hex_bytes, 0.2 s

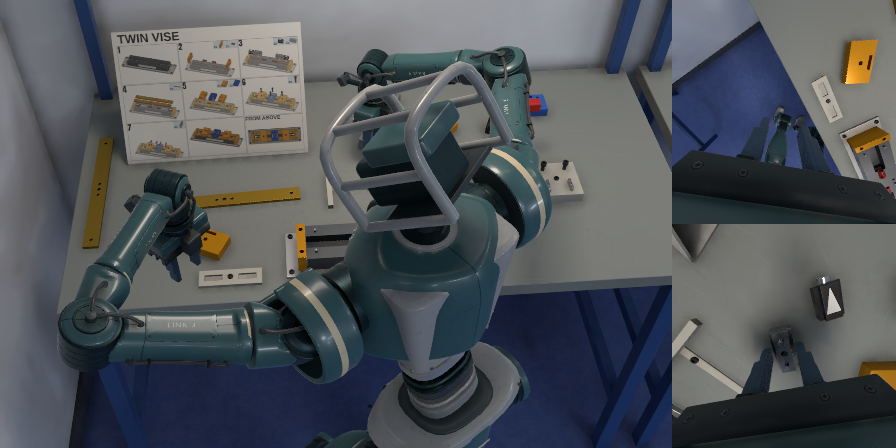R 75 1376 1466, 0 100 -1, 44 1 90, 33. L -285 1234 976, 0 100 1, 63 -1 78, 39. Base. Camera 1409, 0 75 66, 100 1 0

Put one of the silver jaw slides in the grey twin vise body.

8017FF804800800800E99800800800800800800A53800800800
